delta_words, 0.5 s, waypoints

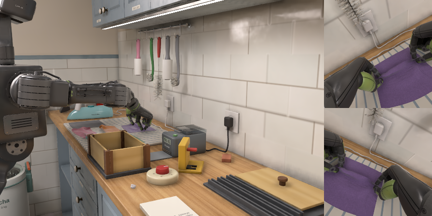R -99 379 1584, -9 97 23, 92 -1 39, 0, tips 16 41 122, 17 56 123, 7 45 63, -10 41 57, -22 41 52. L -156 378 1713, 9 97 -22, -92 -1 -39, 0, tips 17 -39 123, 16 -55 124, 6 -45 63, -10 -42 57, -22 -42 51. Base. Camera 406, 0 17 99, 100 1 0

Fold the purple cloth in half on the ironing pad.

R left 1 up 14 away 1 tipnear 1 ccw 1t501510496i502490496m500500499r500502499l500500500 L right 1 up 13 away 2 tipaway 0t500486495i502512495m500500500r500499499l500500500 B500500500
